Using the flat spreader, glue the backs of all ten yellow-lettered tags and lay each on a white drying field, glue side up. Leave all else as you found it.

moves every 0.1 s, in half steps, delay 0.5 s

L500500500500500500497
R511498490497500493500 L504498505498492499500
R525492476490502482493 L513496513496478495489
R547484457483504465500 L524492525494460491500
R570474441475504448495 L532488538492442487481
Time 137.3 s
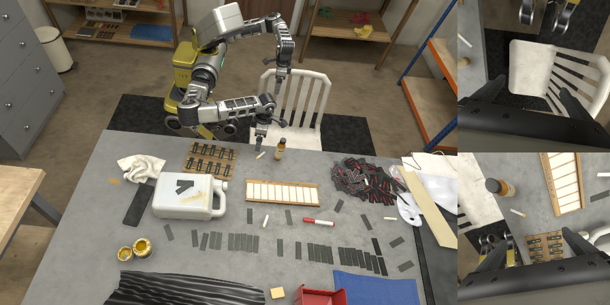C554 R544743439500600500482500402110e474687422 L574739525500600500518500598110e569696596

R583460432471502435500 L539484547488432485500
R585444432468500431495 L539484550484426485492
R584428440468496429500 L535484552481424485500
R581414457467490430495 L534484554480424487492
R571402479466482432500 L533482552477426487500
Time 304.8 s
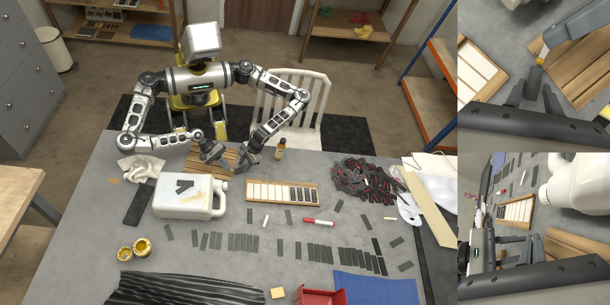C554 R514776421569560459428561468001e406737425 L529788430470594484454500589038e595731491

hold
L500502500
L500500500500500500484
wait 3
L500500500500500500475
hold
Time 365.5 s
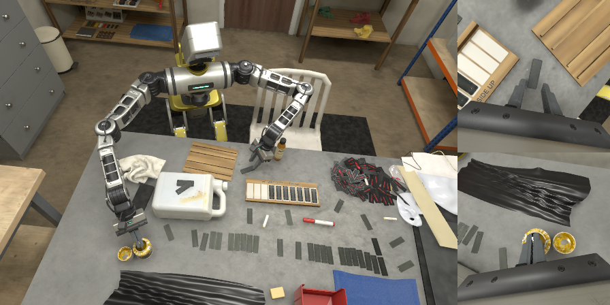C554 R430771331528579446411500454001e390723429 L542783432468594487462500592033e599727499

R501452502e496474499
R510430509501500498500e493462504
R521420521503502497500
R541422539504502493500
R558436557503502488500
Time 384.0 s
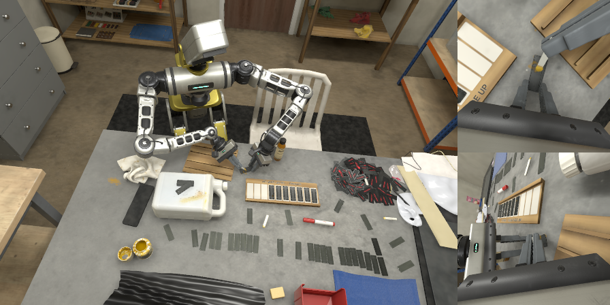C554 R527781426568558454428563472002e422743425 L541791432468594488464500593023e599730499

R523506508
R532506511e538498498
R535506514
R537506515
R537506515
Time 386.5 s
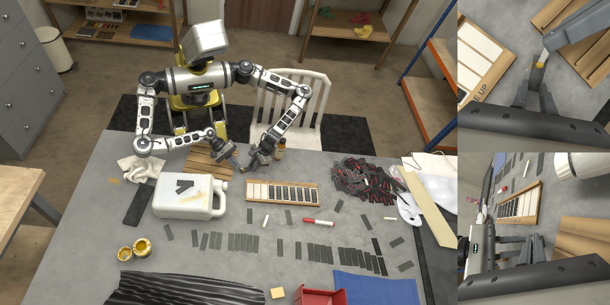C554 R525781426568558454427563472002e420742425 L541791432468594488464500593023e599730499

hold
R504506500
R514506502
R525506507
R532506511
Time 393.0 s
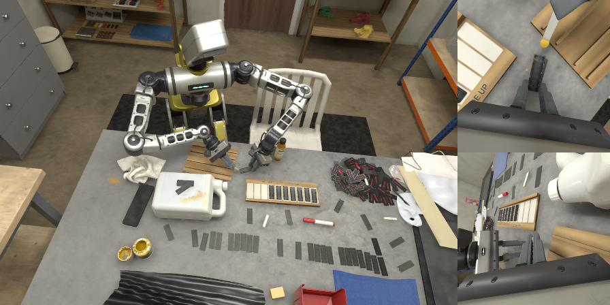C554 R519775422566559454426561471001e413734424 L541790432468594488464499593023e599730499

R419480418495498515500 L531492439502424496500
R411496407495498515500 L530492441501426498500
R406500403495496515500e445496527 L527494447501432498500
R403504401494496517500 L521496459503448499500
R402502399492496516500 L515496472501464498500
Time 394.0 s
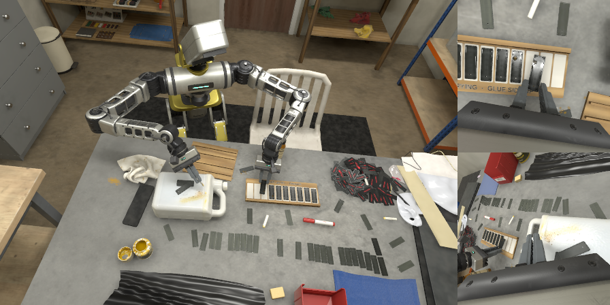C554 R480743382549572452414533461001e384709432 L554783408495595471401500516023e593727486

R409532407493496519500e523514484
R416554414492496518500e526520481
R428568427492496516500
R447560444494498513500
R466542464496500509500
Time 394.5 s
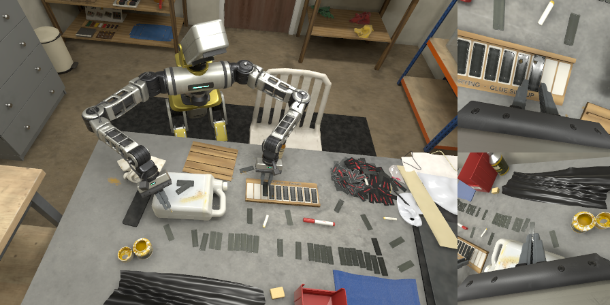C554 R456744357540576450411519458001e381711434 L555782406498595470400500507023e592726484

R484522482
R496508494499500502500
hold
hold
hold
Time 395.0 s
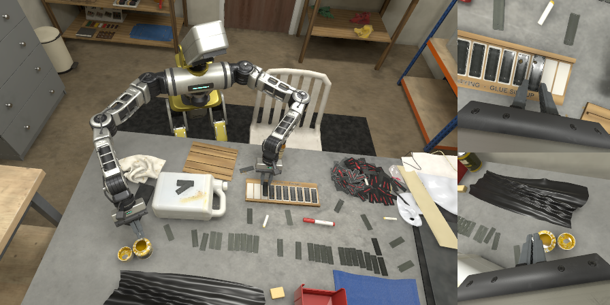C554 R432757333530579447411503454001e388717429 L555782406498595470400500507023e592727484

hold
E493501
E471505
E439509
E406514
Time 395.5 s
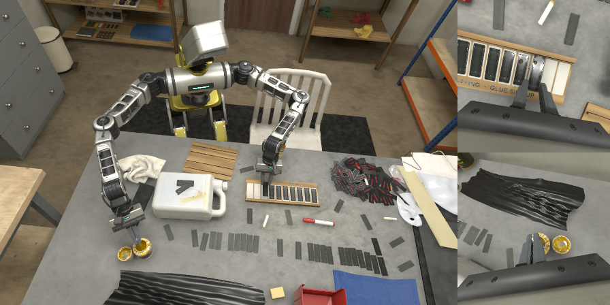C554 R430760331529579446411500454001e390718428 L555782406498595470400500507023e592727484

E379517
E364519
E361520
E372518
E395515
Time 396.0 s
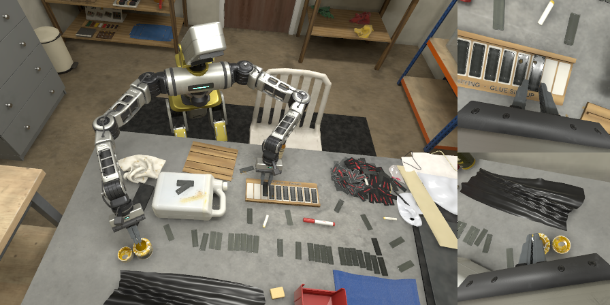C554 R430760331529579446411500454001e390718428 L555782406498595470400500507023e592727484

E428510
hold
hold
hold
hold
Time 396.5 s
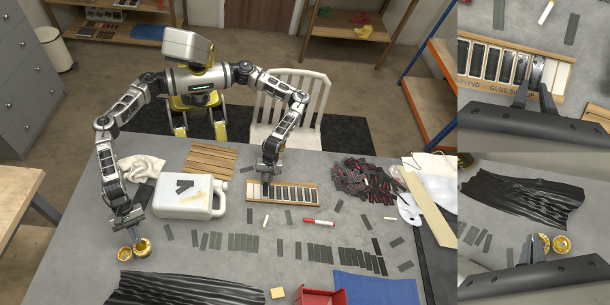C554 R430760331529579446411500454001e390718428 L555782406498595470400500507023e592727484

hold
hold
hold
E507499
E529496
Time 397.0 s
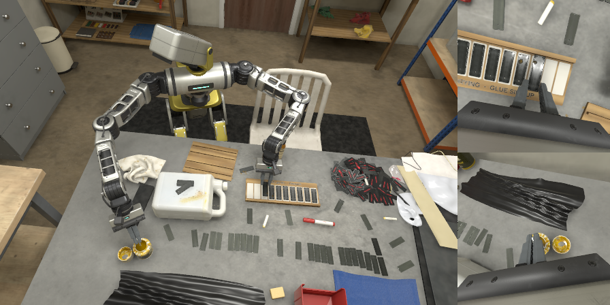C554 R430760331529579446411500454001e390718428 L555782406498595470400500507023e592727484

E560492
E594488
E621484
E638481
E642480
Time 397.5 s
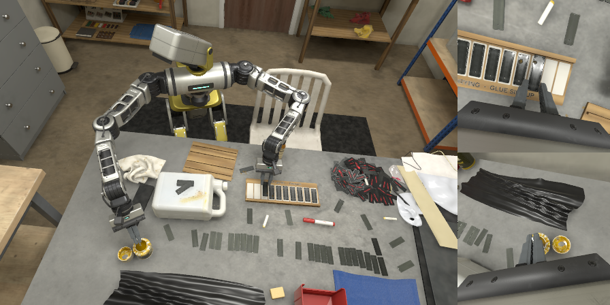C554 R430760331529579446411500454001e390718428 L555782406498595470400500507023e592727484

E634481
E613485
E582489
E547494
hold
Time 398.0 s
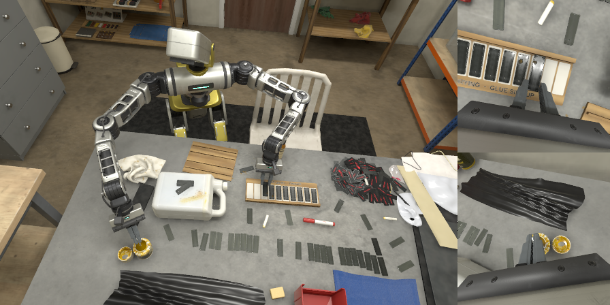C554 R430760331529579446411500454001e390718428 L555782406498595470400500507023e592727484

hold
hold
hold
hold
hold
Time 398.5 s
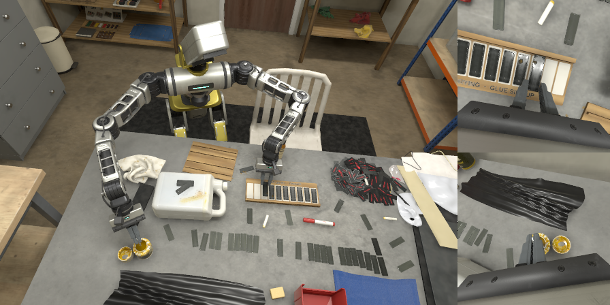C554 R430760331529579446411500454001e390718428 L555782406498595470400500507023e592727484

R499526502 L500514500
R497550501 L500528500
R497562501 L500530500e498504499
R499556502 L500524500
R499534502 L500514500
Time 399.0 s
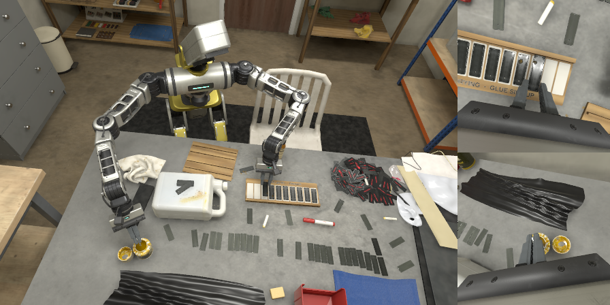C554 R430760331529579446411500454001e390718428 L555782406498595470400500507023e592727484

R500512500500502500500 L499506502500500500510
R500498500 L500500500500500500507
L500500500
hold
R500498500
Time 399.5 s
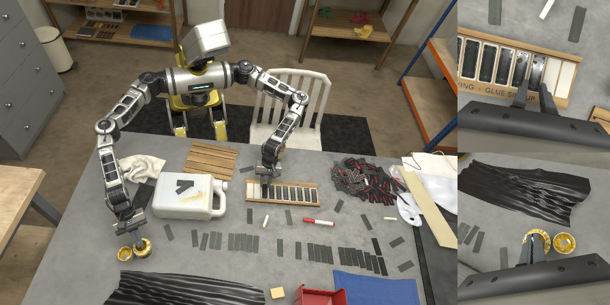C554 R430770331529579446411500454001e390723429 L555787406498595470400500507023e592728484

hold
R500496500 L500496500
L499482502500504500500
L496468507500510500500
R500498500 L490474519499524502500
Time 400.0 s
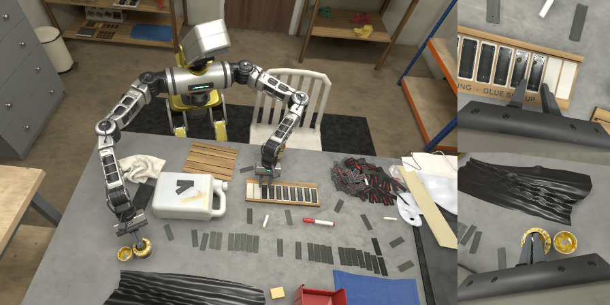C554 R430773331528579446411500454001e390724429 L555789406498595470400500507030e592729484

L483488532499540502500
R500496500 L476500546499558502500
L471502555497572501500
R500498500 L470502561496578503500
R500498500 L470500561498578504503
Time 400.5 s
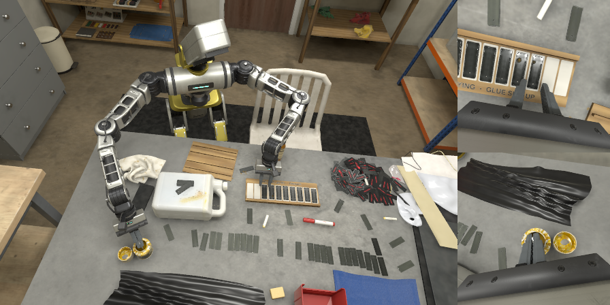C554 R430773331528579446411500454001e390723429 L554785407497595470401500510030e593727485

R500498500 L473500560499576502500
R500498500 L475502557499572502500
R500498500 L480502546499556502500
R500496500 L486500531499538502500
L492500516500520500500
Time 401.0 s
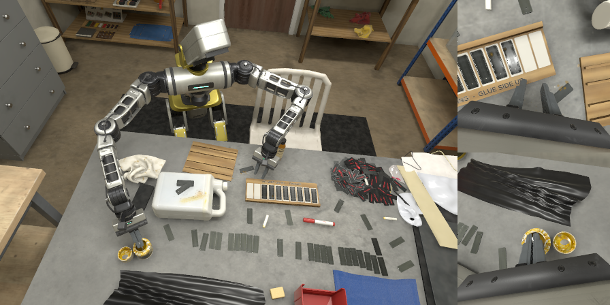C554 R430772331528579446411500454001e390723429 L548784419480595475422500562030e597727494

R500498500
hold
hold
hold
R500498500 L500500500
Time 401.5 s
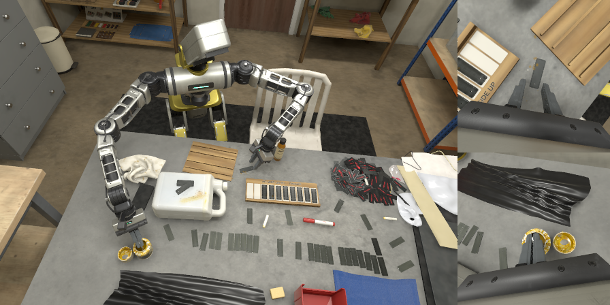C554 R430771331528579446411500454001e389723429 L542784432468594488465500594033e599728499

hold
R500498500
R500498500
R500496500
hold
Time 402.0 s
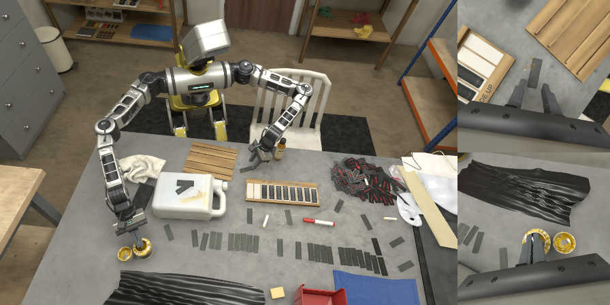C554 R430771331528579446411500454001e389723429 L541784433468594490470500596033e599728499

R500498500
hold
R500498500
R500498500
R500498500
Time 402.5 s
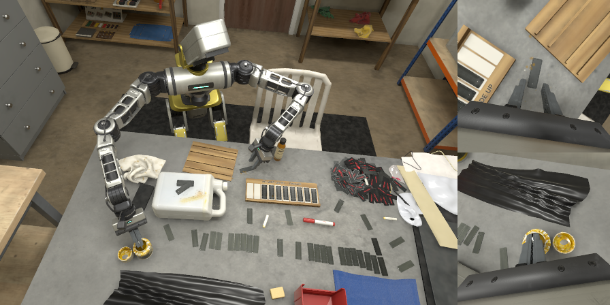C554 R430770331528579446411500454001e389722429 L541784433468594490470500596033e599728499

R500498500
R500494500
R500476500
R501454503
R510430510501500498500
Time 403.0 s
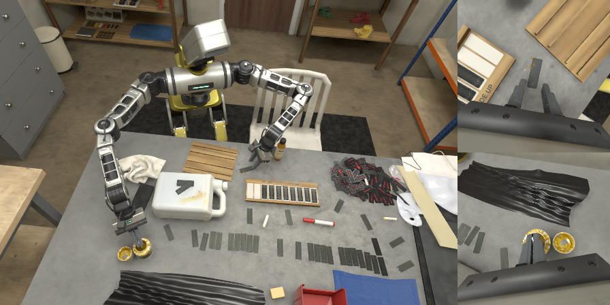C554 R430770331528579446411500454001e389722429 L541784433468594490470500596033e599728499

R522420523502500496500
R541428542502502492500e477462513
R559446560504504488500 Le502492501
R576460579505504487500
R587470592504504484500
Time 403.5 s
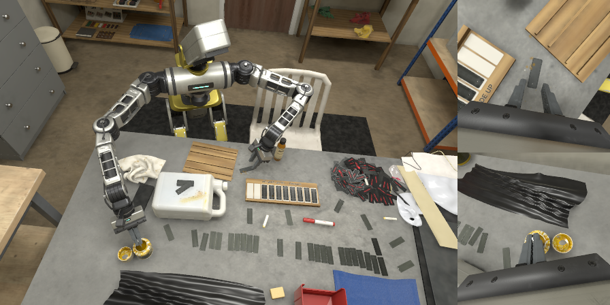C554 R430764331528579446411500454001e389720429 L541784433468594490470500596033e599728499

R593484597505504482500
R595494598507504483500
R597498599507504483500
R597498599505506482500e510494494
R597500599505506482500e520492488
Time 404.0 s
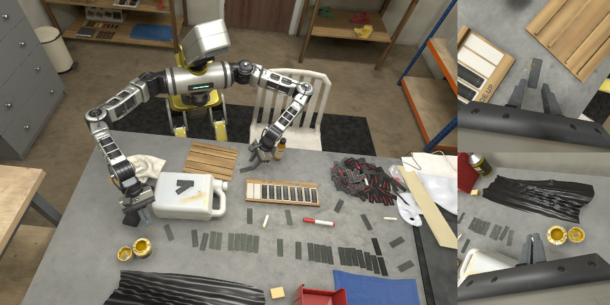C554 R440748342532578446410507456001e383712433 L541784433468594490470500596033e599727499

R597500599507504483500e530494482
R595500598507504483500e539496478
R593500597507504483500e550496474
R592500596505504482500e560498473
R587506592504504484500e571502472
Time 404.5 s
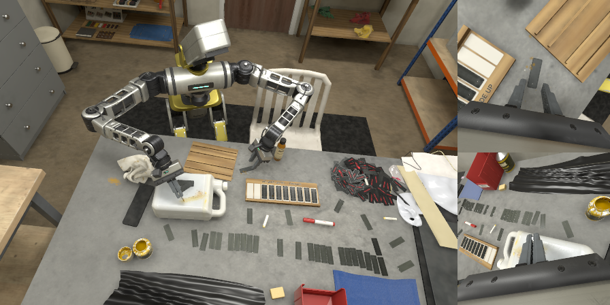C554 R468744372542574448411524462001e381710434 L541784433468594490470500596033e599727499

R579526582506504485500
R570548573507506483500
R559574560505506482500
R548592550504504484500e550572490
R544602546504504484500e547582498
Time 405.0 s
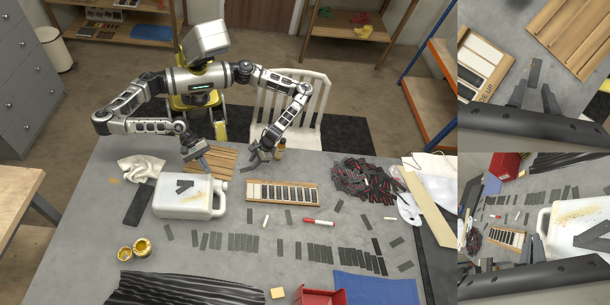C554 R494744399552569449414540467001e393709428 L541784433468594490470500596033e599727498

R541600542503504486500e543590505
R532580533504502488500e531574510
R520556522502502492500e518552509
R510528512
hold
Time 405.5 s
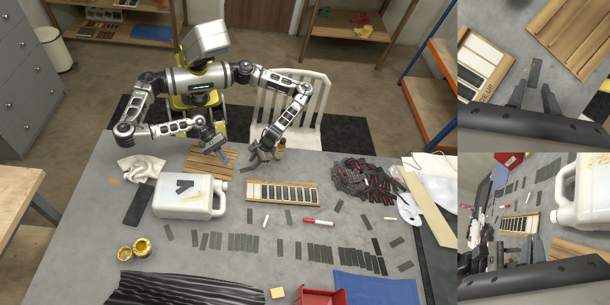C554 R512760418559563449420554473001e411721422 L541784433468594490470500596033e599727499

hold
hold
hold
hold
R501498498
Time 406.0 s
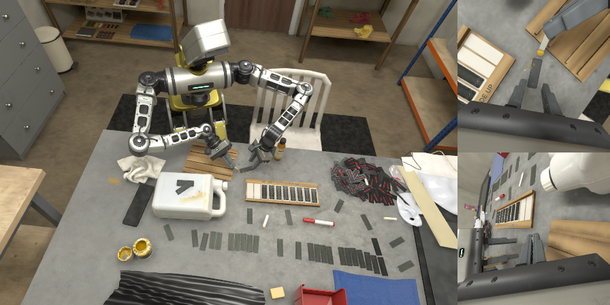C554 R519778426563558449425562477001e419738424 L541784433468594490470500596033e599727499

hold
hold
hold
R504502500 L497516501
R510502503 L496530500499498502500
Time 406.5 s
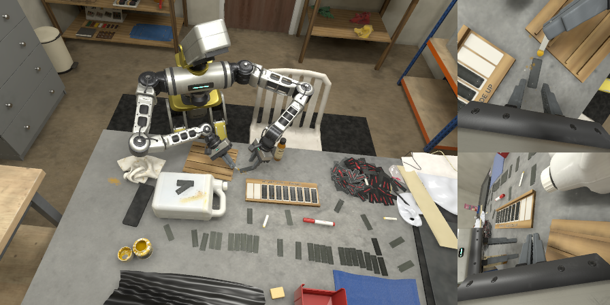C554 R519778426563558449425561476001e419738424 L541784433468594490470500596033e599727499

R515502506 L496532500
R520502506 L498526499
R525504509 L500518500
R528504511 L501510498500500500495
R527504510e529500502
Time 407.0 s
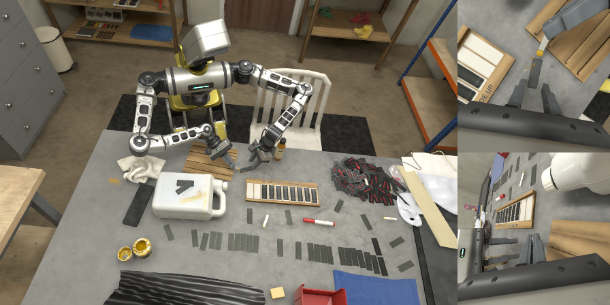C554 R520778425563558449425561476001e419738424 L541785433468594490470500596033e599727498

R523504508 L500500500500500500494
R518502505
R512502504
hold
R502500501
